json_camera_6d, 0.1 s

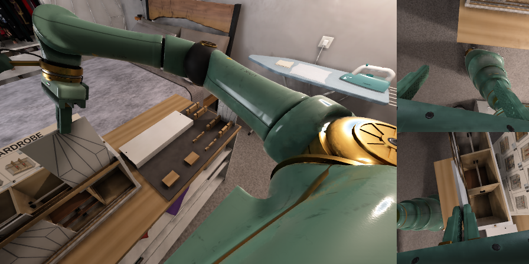R -334 -12 380, -31 87 37, -77 -46 44, 5. L -401 327 169, 0 69 72, 73 -49 47, 110. Base. Head -43 46. Camera 1481, 0 -69 -72
{"right": {"position": [-0.334, -0.012, 0.380], "rotation": [-0.558, 0.152, -0.816, -0.771, -0.460, 0.441], "gripper": 0.005}, "left": {"position": [-0.401, 0.327, 0.169], "rotation": [-0.680, -0.530, 0.506, 0.733, -0.492, 0.469], "gripper": 0.110}, "base": [0.000, 0.000, 0.000], "head": [-0.749, 0.806]}

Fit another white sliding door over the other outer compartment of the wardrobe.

{"right": {"position": [-0.334, 0.018, 0.413], "rotation": [-0.558, 0.152, -0.816, -0.771, -0.458, 0.443], "gripper": 0.000}, "left": {"position": [-0.401, 0.327, 0.169], "rotation": [-0.680, -0.530, 0.506, 0.733, -0.492, 0.470], "gripper": 0.110}, "base": [0.000, 0.000, 0.000], "head": [-0.747, 0.807]}
